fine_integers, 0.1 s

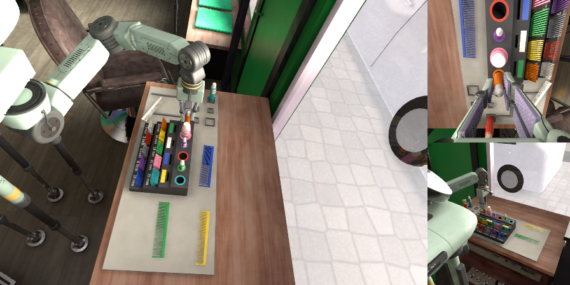R 671 131 143, 0 0 -100, -100 -1 0, 19. Base. Camera 683 -438 798, 11 57 -81, 99 4 16
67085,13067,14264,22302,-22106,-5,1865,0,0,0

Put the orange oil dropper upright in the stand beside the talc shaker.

67085,13067,13864,22300,-22112,-6,1244,-8,19,1
